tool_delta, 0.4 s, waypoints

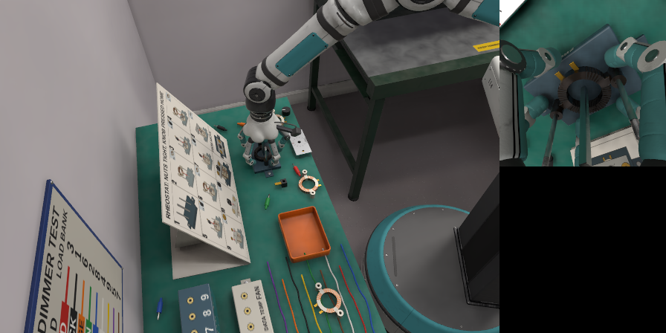R -22 857 732, 0 100 0, -98 0 -22, 77, tips 0 -46 147, 45 -15 146, 27 38 146, -27 38 147, -45 -15 147. Camera 884, -6 78 62, 100 7 0

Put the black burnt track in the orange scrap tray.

R500500501500500501485t500508500i494502500m495494500r505494500l508503500
